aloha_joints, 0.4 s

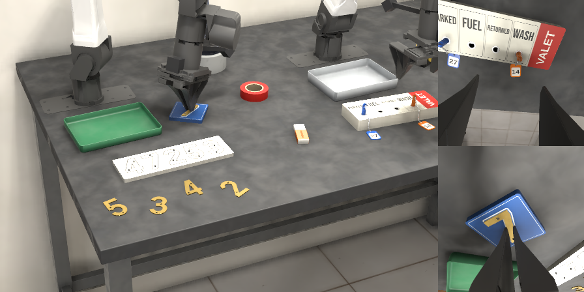R joints 51 -2 129 59 104 107, 207 -119 871, 13 -22 -97, 82 57 -2, 7. L joints 2 21 81 74 92 -2, 397 295 963, 6 3 -100, 7 100 4, 75. Camera 1457 -604 1599, -78 34 -52, 40 92 1
[0.038, 0.363, 1.420, 1.299, 1.605, -0.034, 1.00, 0.890, -0.033, 2.244, 1.023, 1.813, 1.861, 0.09]

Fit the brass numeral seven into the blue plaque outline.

[0.038, 0.363, 1.420, 1.299, 1.605, -0.034, 1.00, 0.890, -0.034, 2.243, 1.032, 1.812, 1.860, 0.23]
